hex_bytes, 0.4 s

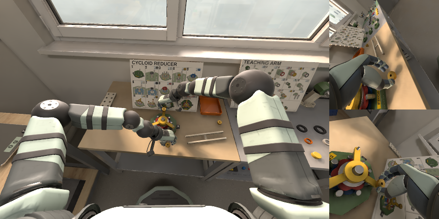R -3 566 447, 0 100 0, -95 0 32, 17, tips 9 25 104, 20 53 105, 4 55 105, -8 34 53. L 18 609 255, 0 100 0, -96 0 -26, 31, tips 13 -17 104, 20 -61 106, 5 -61 105, -8 -34 55. Base. Head 0 52. Camera 645, 0 79 62, 100 0 0

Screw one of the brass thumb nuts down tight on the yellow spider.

80B80D7FF80480CC3EFDE80C8087FE8008008008027F17FA8008017DB8008008008008008009D2800800800800800800800800800800800800800800800800800
